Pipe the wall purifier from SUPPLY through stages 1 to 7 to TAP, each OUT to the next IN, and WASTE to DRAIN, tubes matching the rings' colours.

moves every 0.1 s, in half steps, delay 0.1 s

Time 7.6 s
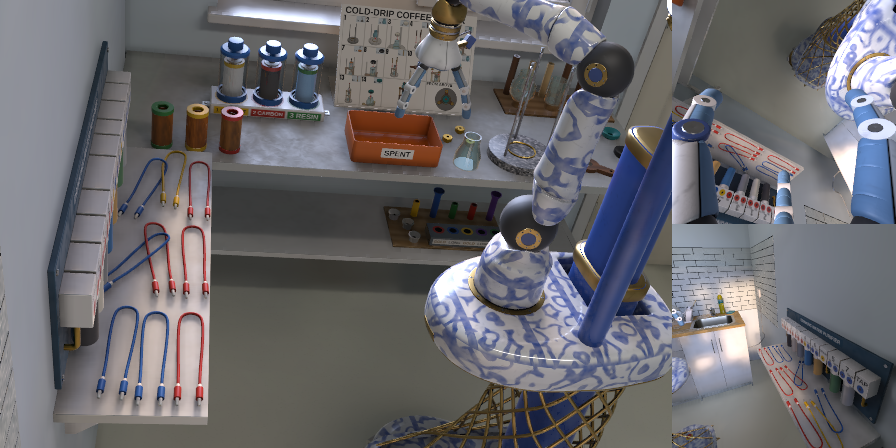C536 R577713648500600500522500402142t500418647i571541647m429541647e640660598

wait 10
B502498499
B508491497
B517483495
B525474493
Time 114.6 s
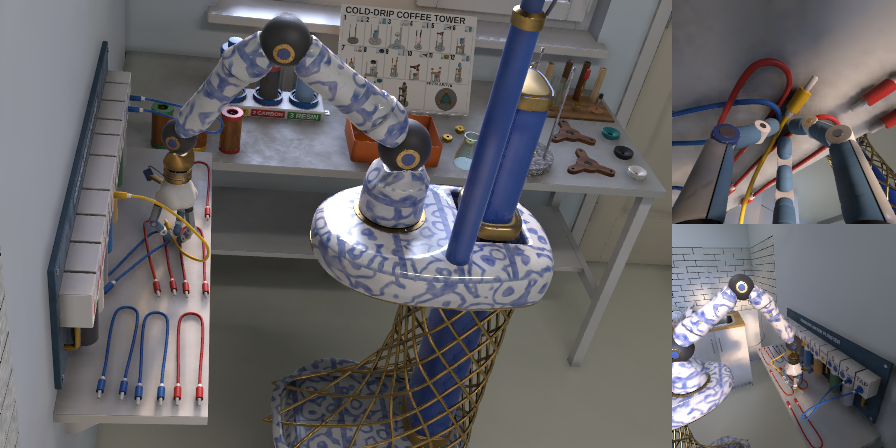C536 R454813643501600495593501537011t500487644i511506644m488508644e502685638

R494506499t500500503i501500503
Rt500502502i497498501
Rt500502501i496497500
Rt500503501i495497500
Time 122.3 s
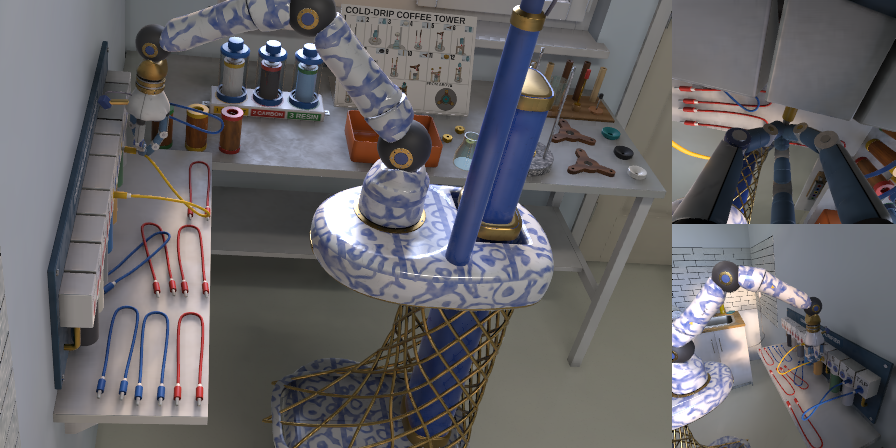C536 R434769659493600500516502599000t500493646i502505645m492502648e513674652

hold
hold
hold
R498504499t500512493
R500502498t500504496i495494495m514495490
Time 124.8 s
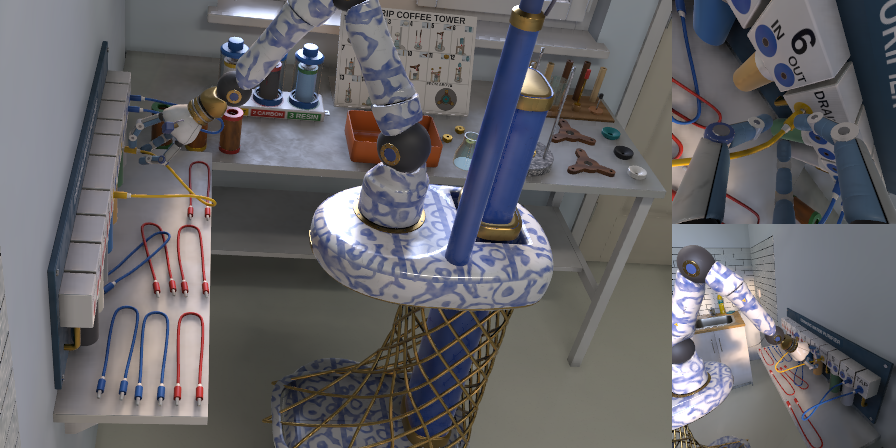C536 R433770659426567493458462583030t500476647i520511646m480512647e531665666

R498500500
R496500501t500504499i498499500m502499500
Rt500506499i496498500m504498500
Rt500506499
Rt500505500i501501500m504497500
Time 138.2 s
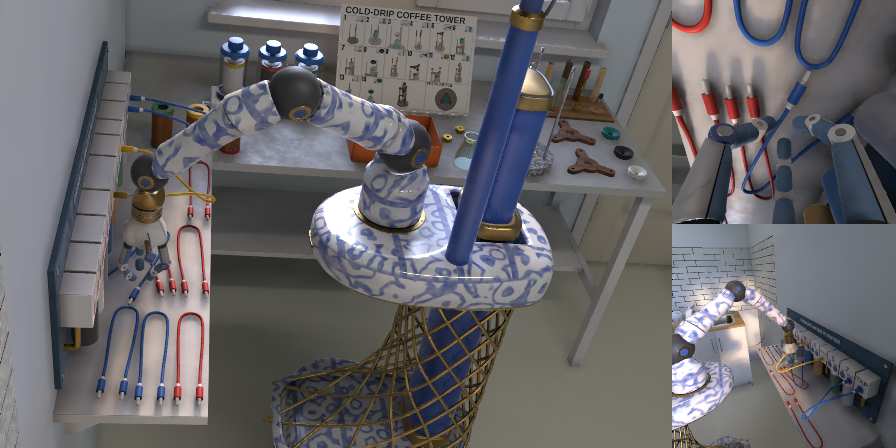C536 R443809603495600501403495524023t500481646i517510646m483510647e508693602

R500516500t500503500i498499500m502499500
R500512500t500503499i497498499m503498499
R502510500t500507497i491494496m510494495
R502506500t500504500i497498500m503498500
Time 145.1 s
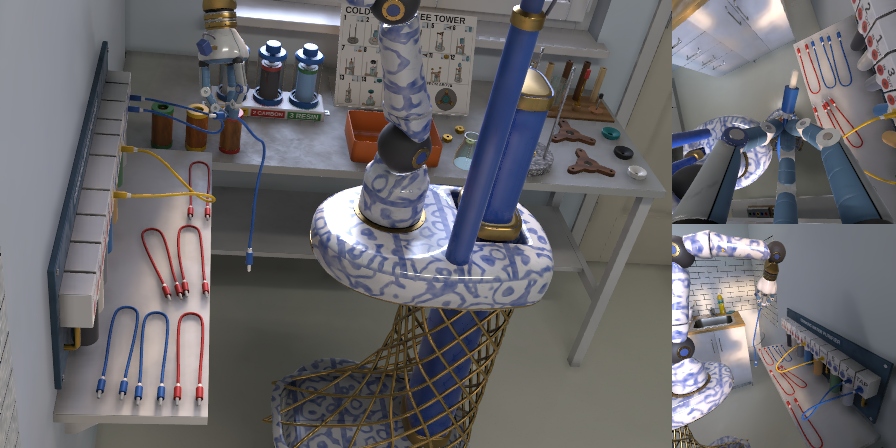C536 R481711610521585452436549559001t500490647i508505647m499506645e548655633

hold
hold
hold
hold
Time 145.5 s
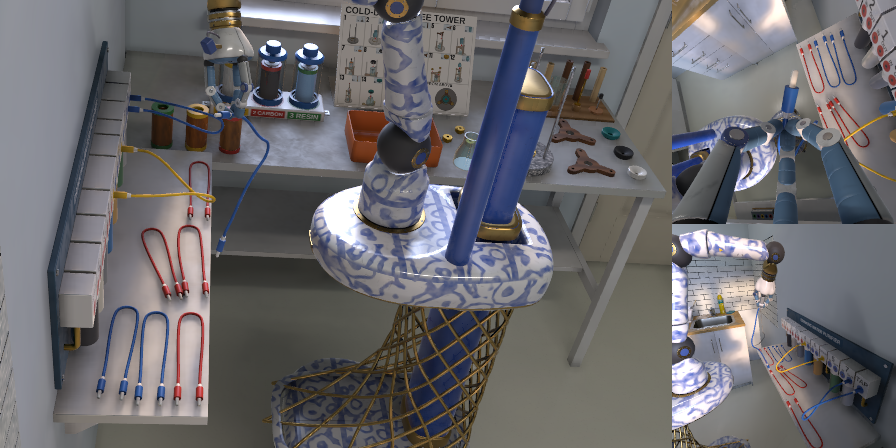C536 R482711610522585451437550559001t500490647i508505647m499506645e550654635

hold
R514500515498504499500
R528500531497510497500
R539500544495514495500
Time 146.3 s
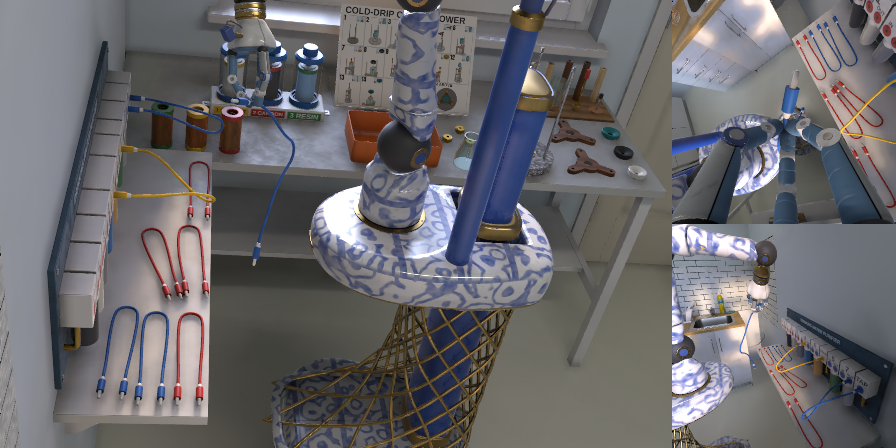C536 R491711627515584447450552569001t500490647i508505647m499506645e561652644

R492500633524532507500
R488498634525532509500
R483498631525534509500
R464500611524534507500
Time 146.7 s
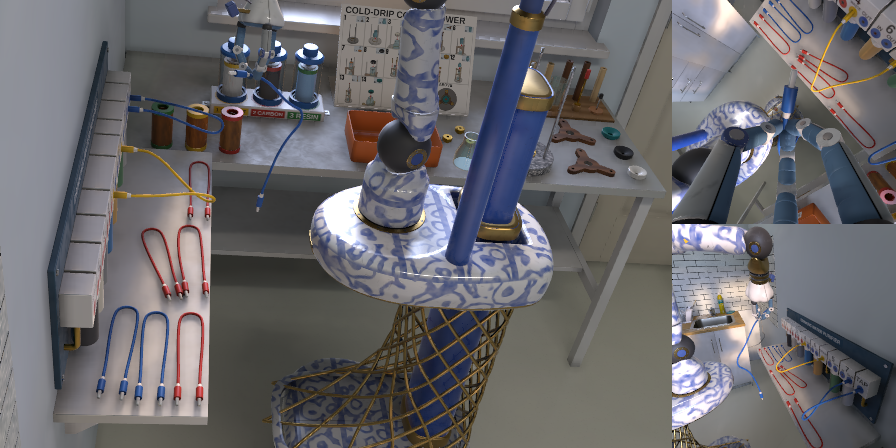C536 R489711656499591459466538586001t500490647i508505647m499506645e564652647

R440500586526534506500
R407502552527534508500
R383502527527532508500e413520461
R371504511525532509500e402528457
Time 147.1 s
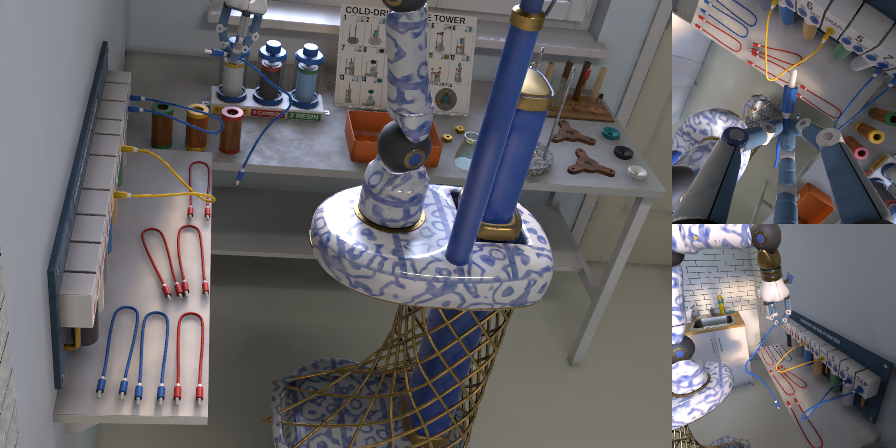C536 R474712672486596477488521597001t500490647i508505647m499506644e554653644

R376512504523530509500e411532461
R407528499516524509500
R439544494512516506500
R469560489507508504500
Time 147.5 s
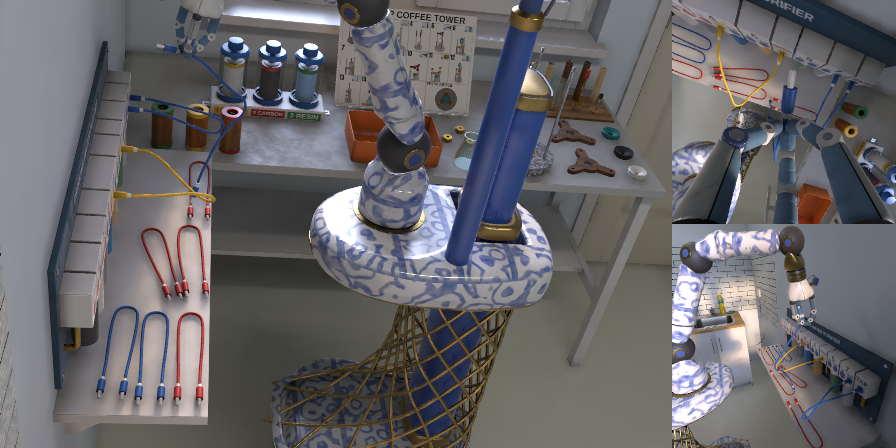C536 R452716674479598493506508599001t500490647i508505647m499506644e535659636

R488572484505504503500
R500572475
R502570465502502501500
R500568447
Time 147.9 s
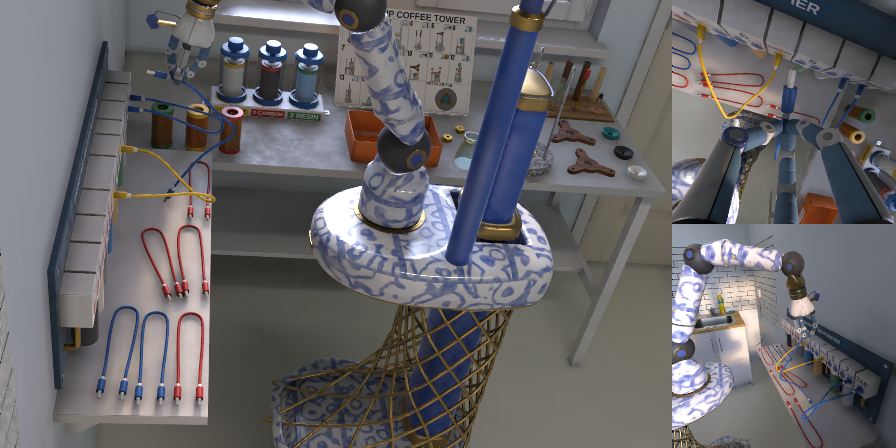C536 R450731670478597497510505599001t500490647i508505647m499506644e534660633

R499566434
R499562424
R500562420
R501562416e500508463
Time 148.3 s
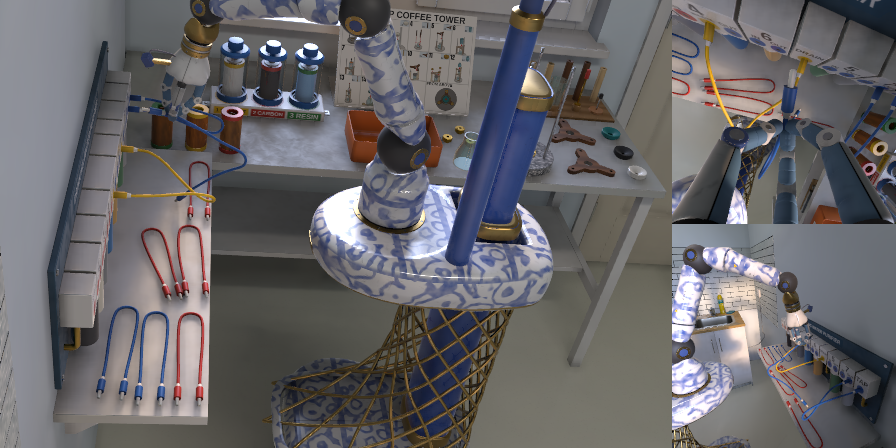C536 R449745655478597498510505599001t500490647i508505648m499506644e536660628

R501562416e497510460
R499562416e493512461
R498562420e491516463
R495562433e484520465
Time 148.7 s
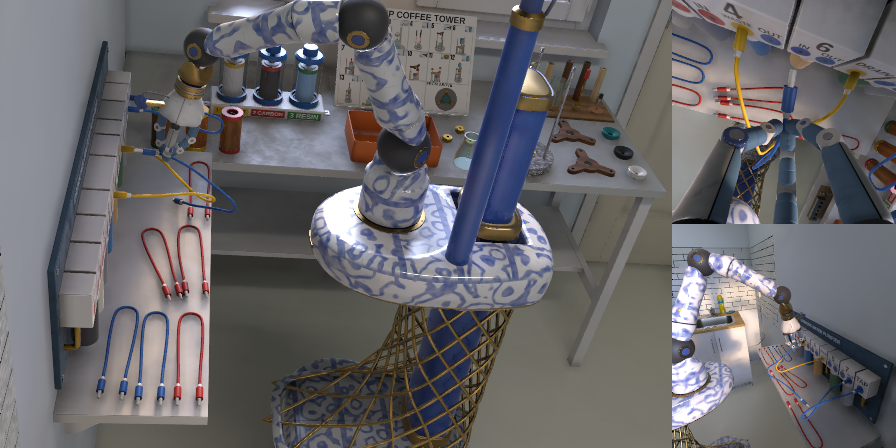C536 R449759637478597498510504599001t500490647i508505648m499506644e535662619

R492562448
R487554470
R485544487
R487532497
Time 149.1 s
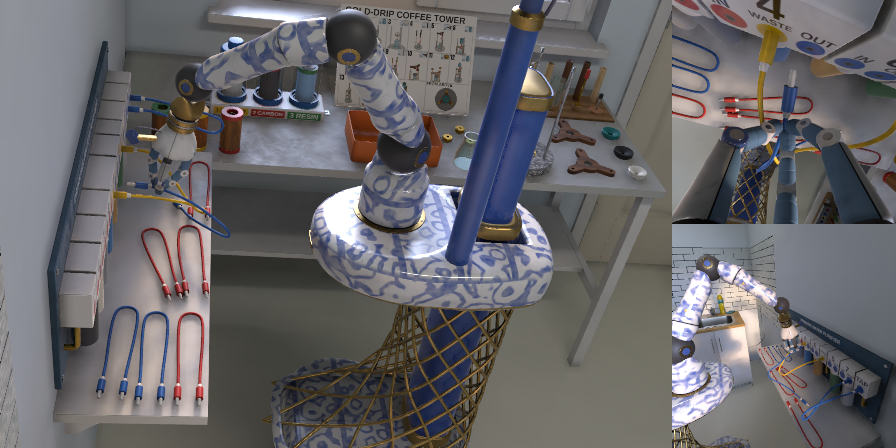C536 R447771628478597498510504599001t500490647i508505648m499506644e530667613

R492522500
R496510501
R498504500
hold
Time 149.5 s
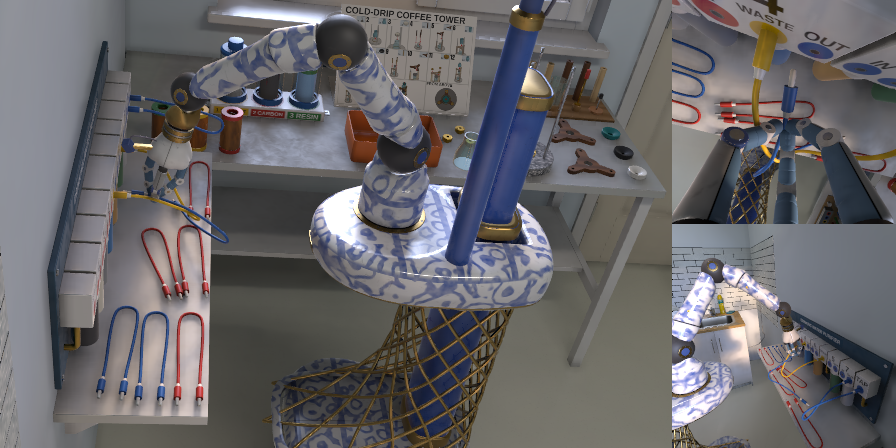C536 R446776628478597498510505599001t500490647i508505648m499506644e526670612

hold
hold
hold
R496492501499504496500
R493484504498508492500
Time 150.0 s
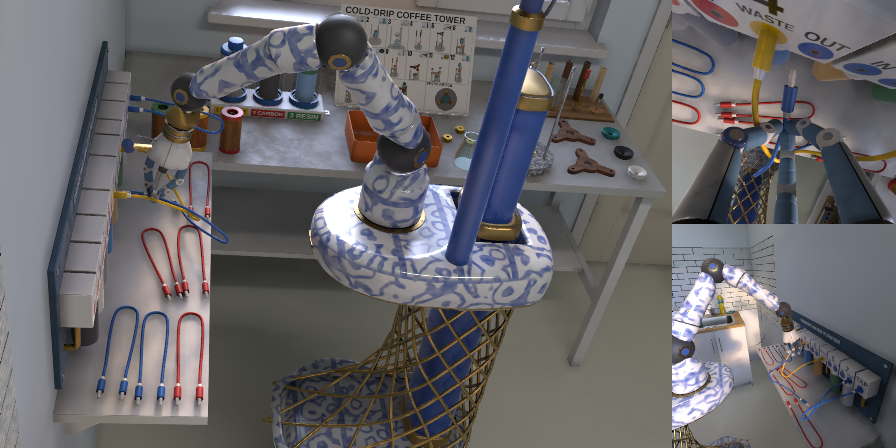C536 R446776628478597498510505599001t500490647i508505648m499506644e526670612

R491482504498508490500
R493482504500508490500
R493484504500508490500
R492486500498508490500
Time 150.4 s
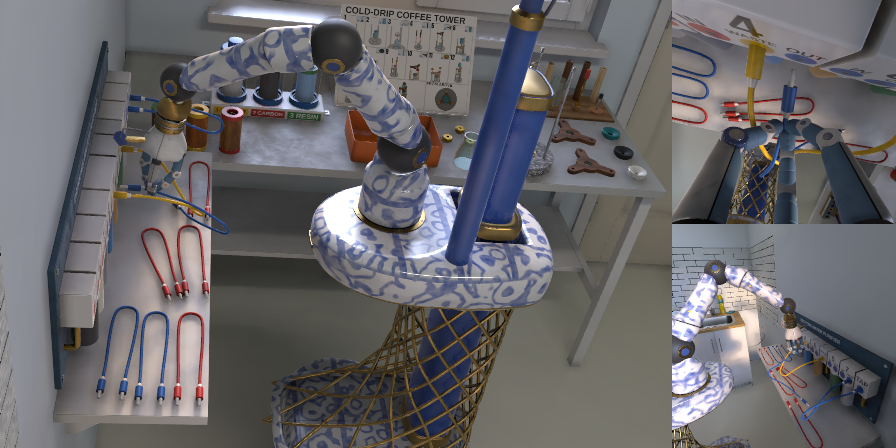C536 R444772629485599498517505598001t500490647i508505648m499506644e524672611

R492492500499506494500
R489498498
R491500498
R491500498
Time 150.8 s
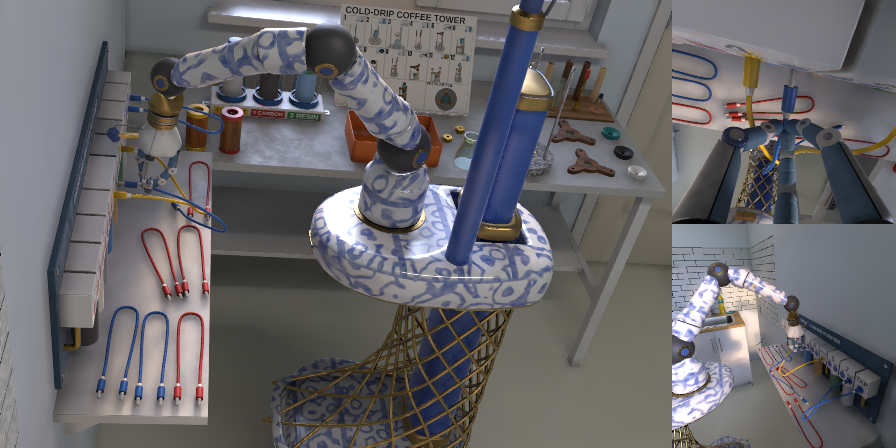C536 R442771628488599498520505598001t500490647i508505648m499506644e521674611

R494500499
R494500499
hold
hold
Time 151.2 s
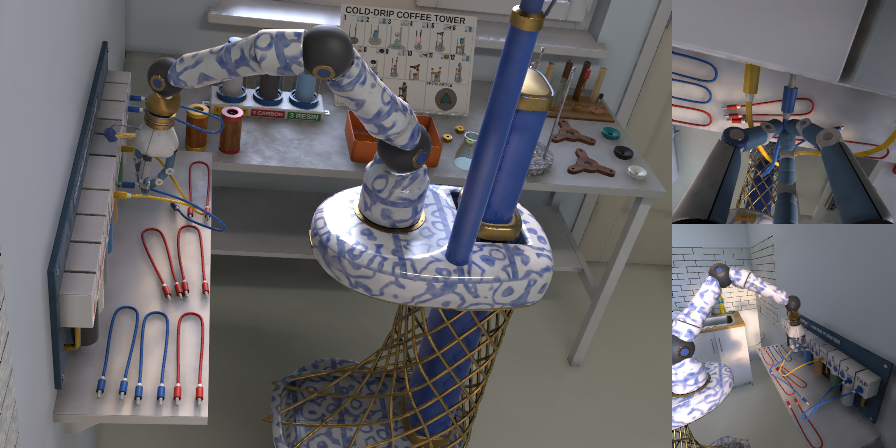C536 R441771628488599498520505598001t500490647i508505647m499506644e520675611

hold
hold
R499490496500504498500t500520489i476486482m516486486
R498484492501508496500t500518490i478487484m514487488
R492488494501510494500i479487485m513487489
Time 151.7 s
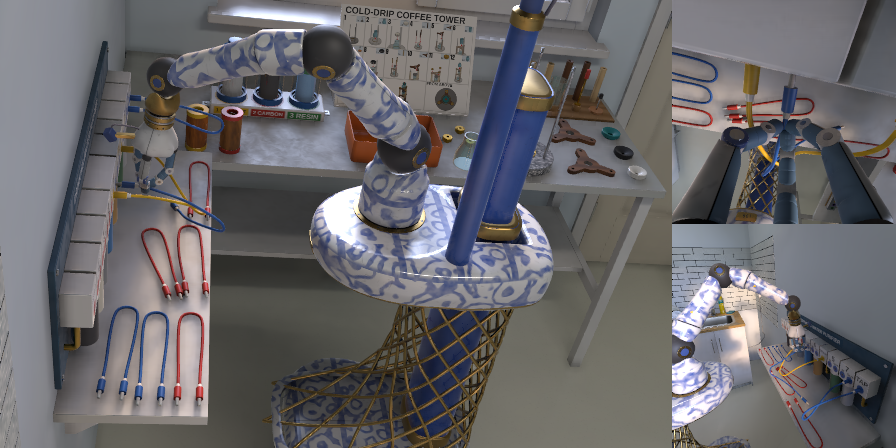C536 R441770628489599498521505598001t500490647i508505648m499506644e520675611

R487494497501508494500t500517491
R485498499i480488486m512488490
R485502499500502500500t500516491
R487502499i481489487m511488491
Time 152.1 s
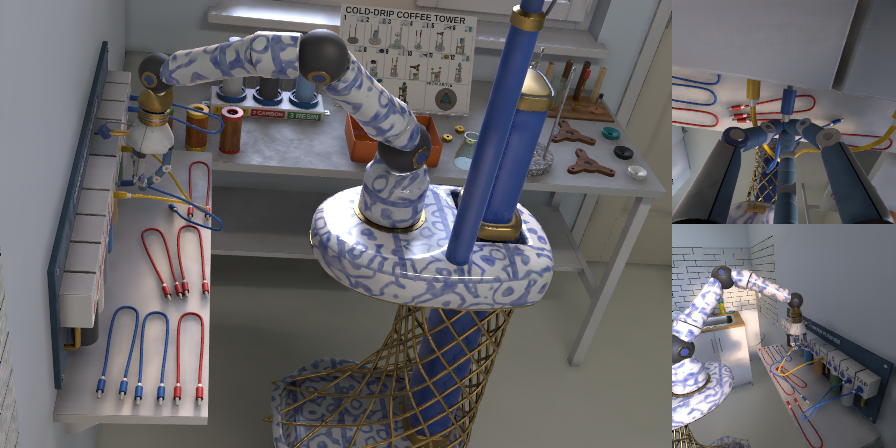C536 R440768627493600499527503596002t500489647i509505648m499506645e518677610

R487500499m511488491
Rt500516491
hold
hold
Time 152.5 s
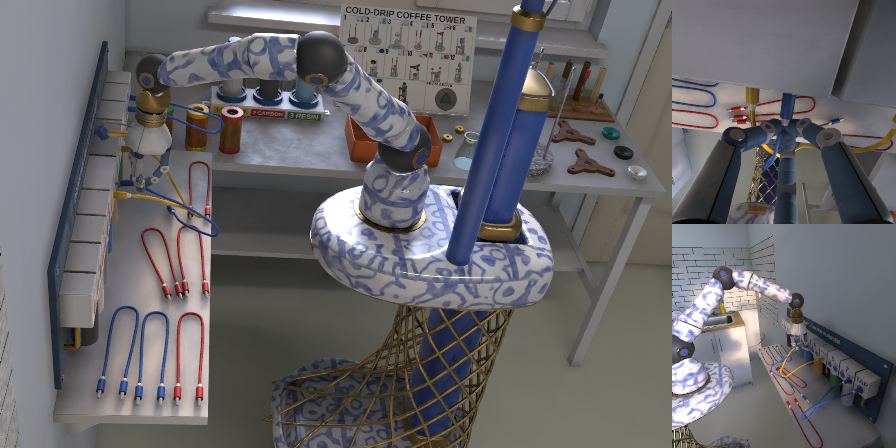C536 R439769627493600499527503596002t500489648i509505647m499506644e517678610

hold
hold
R498500500t500517491
R502504500i480489487m512488490
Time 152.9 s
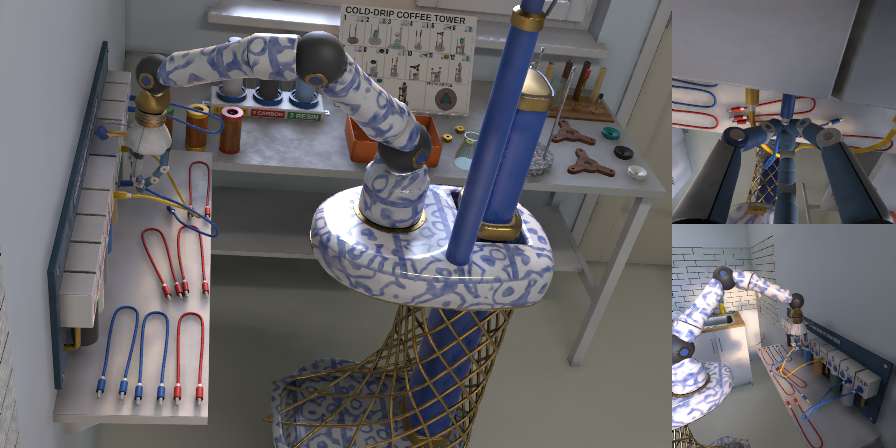C536 R439769627493600499527503596002t500489648i509505647m499506644e517678610

hold
R492500500500500500500
R487498499
R485498499
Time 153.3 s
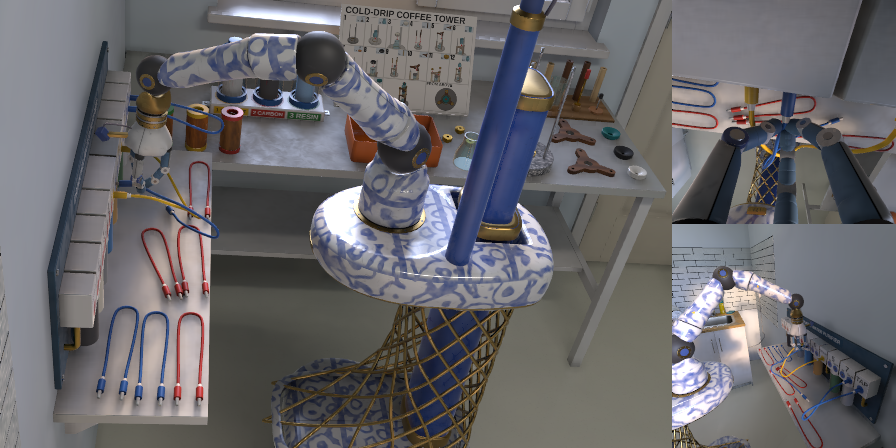C536 R439770627493600499527503596002t500489648i509505647m499506644e517678610

R487500499
R489502498
R489500498
hold
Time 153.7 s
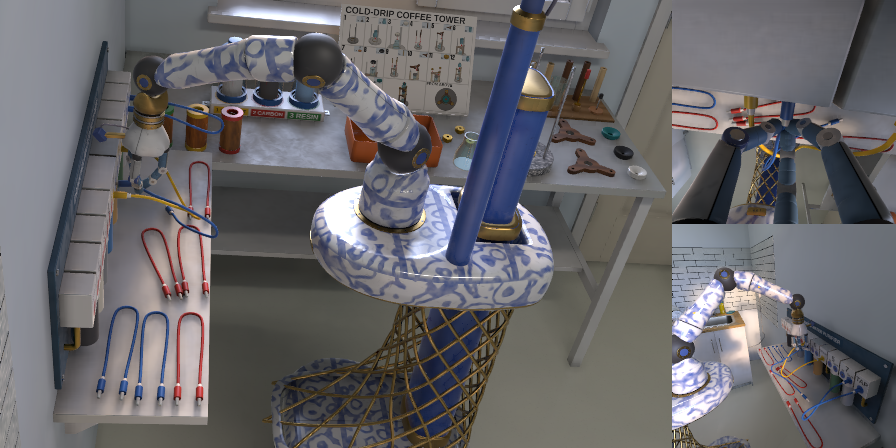C536 R438770627493600499527503596002t500489648i509505647m499506645e516679610

hold
hold
R494496499m512489491
R496496501t500510493i487493491m505493494
R498498500t500498497i501500497m492501500
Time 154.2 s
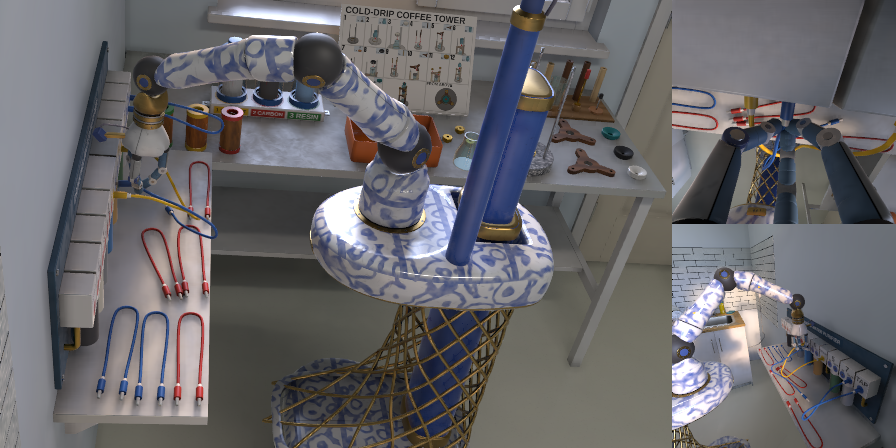C536 R438770627493600499527503596002t500489648i509505647m499506645e516679610

R498498499501498504500t500489499i510506499m483506502
R496498499505488511500t500488500i512507500m481507503
R500500498509478521500t500489501i512506501m484506502
R501500498513470528500t500496500i505503500m488504501
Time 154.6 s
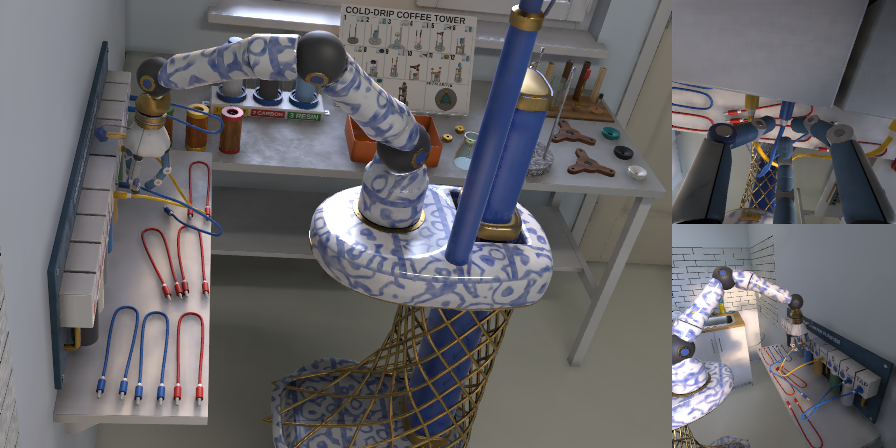C536 R437770627488599501521502598025t500478647i517510646m484511646e518677609

R502500500516464533500i502501500m492502501
R502502500516460535500t500501500m500500501
R502502500514460536500m504499500
R500502500514462536500
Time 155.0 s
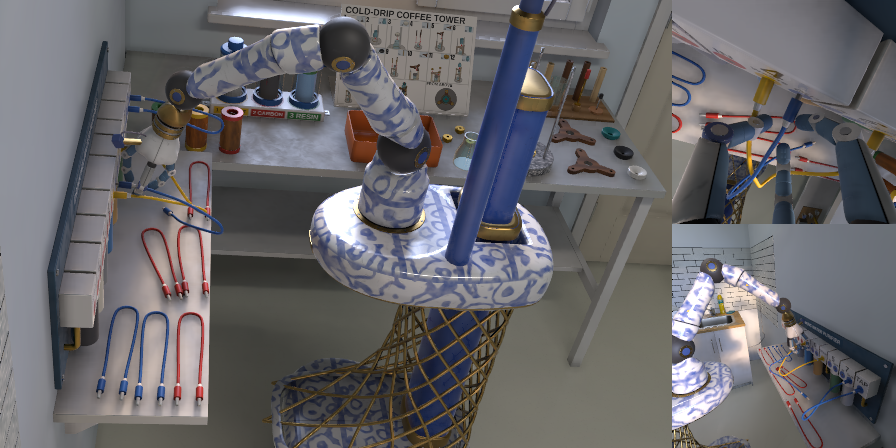C536 R437770627463593504495493600034t500477646i520512646m476513647e527670610

R500504502514462536500
R500506502514466532500
R500504502515470527500i500498500m501499500
R500502502514472525500
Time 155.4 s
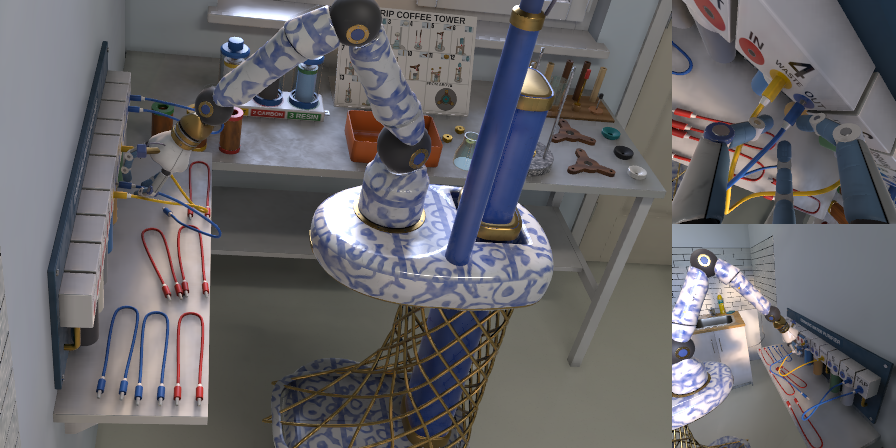C536 R437771627443582501475481595031t500477646i520513646m479512647e532663623

R500500500512470526500
R498500500510472524500i500497500
R498500499506478519500i500497500
R499502496503486512500i500499500
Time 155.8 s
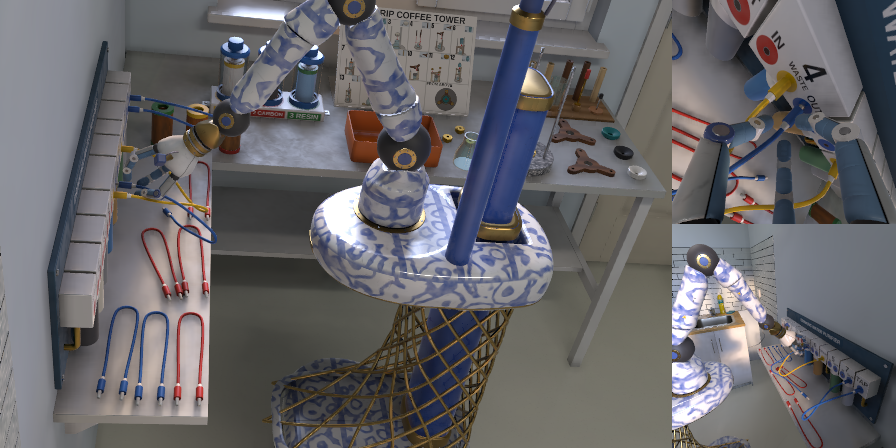C536 R436770627428569495460465585030t500478646i520511646m480512647e530662642

Ri500501500
Rt500498501
hold
hold
hold
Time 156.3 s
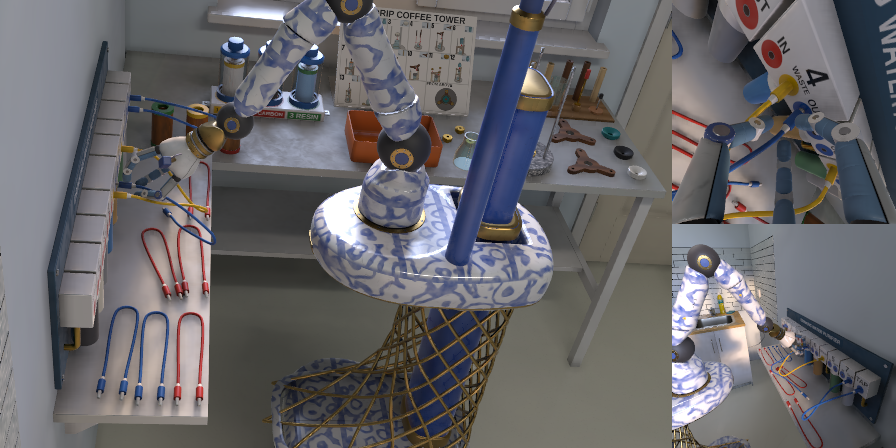C536 R436770626426567492458463583030t500477647i520512647m480511647e529662645

hold
R498502499
R497504497t500502500i498499500m503498500
Rt500505500i496498500m504497500
Rt500505500m505497500
R498500500t500505500i500500499m505497500
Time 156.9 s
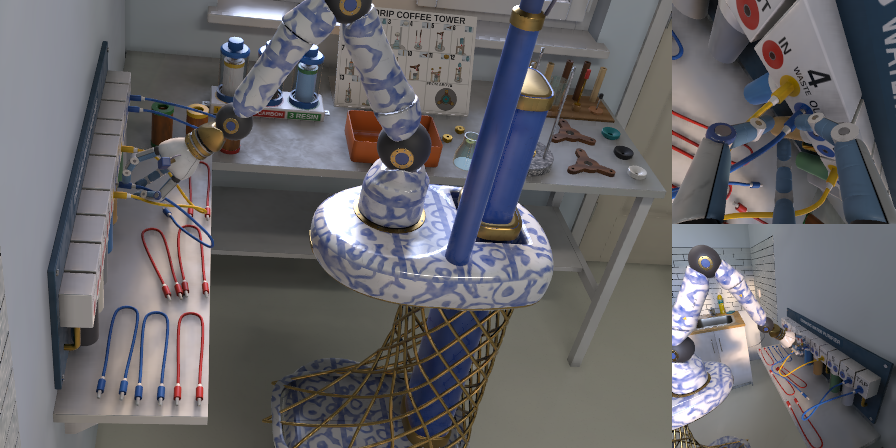C536 R436771626426567492458463583027t500480647i520511647m482510647e528663645

Rt500505500i500500499m505497500
Rt500505500m505497500
Rt500505500m505497500
Rt500505500m505497500
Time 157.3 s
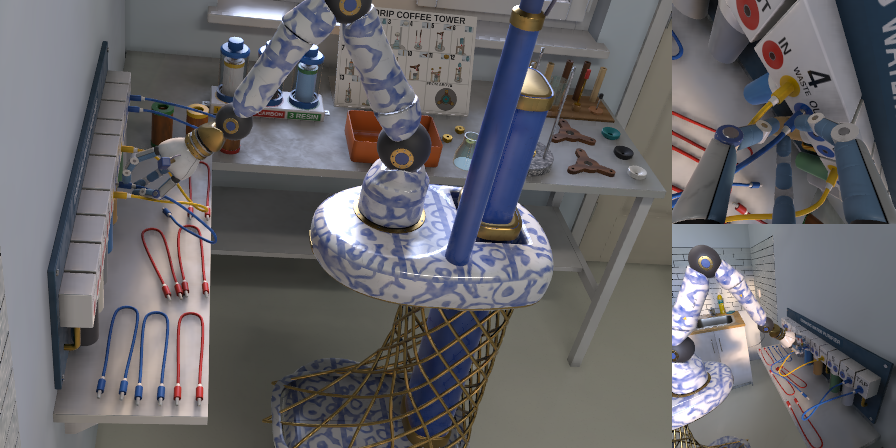C536 R436771626426567492458463583018t500486647i519511646m488507647e528663645

Rt500505500m505497499
Rt500503500m501499499
Rt500507496i491494496m511494494
Rt500513492i483490492m518490488
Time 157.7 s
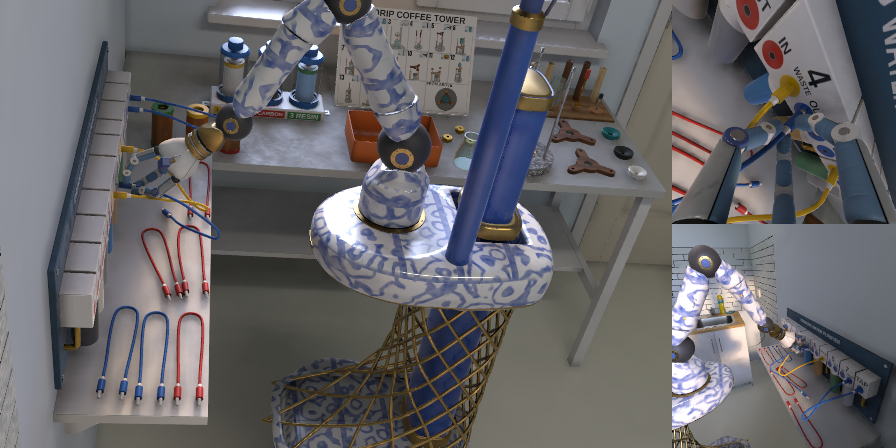C536 R436771626426567492458463583013t500490647i520511646m491505648e528663645

R498500500t500512493i484491492m517490489
R494502501t500513492i482490491m518489488
R488504503t500515491i481489490m520488486
R484506502t500517490i479488489m523487484
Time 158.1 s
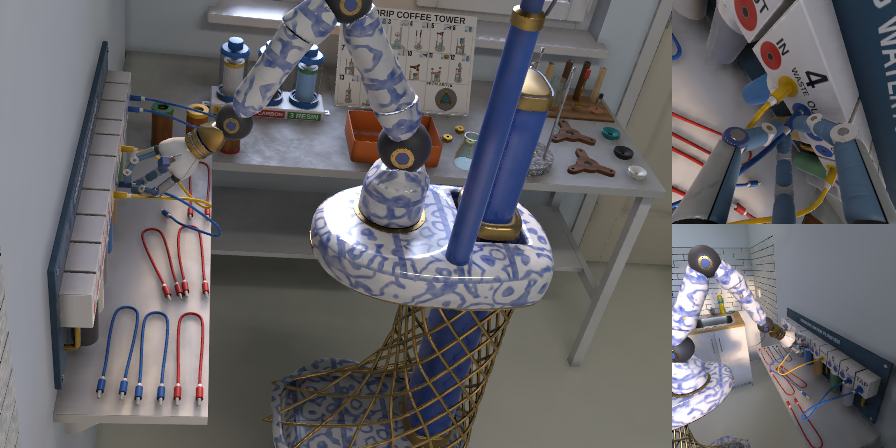C536 R436770626426566492458463583010t500491646i517510645m492505647e528663645

R480506503t500519489i477487487m525486482
R476508502
R472508502
R469510501i478488488
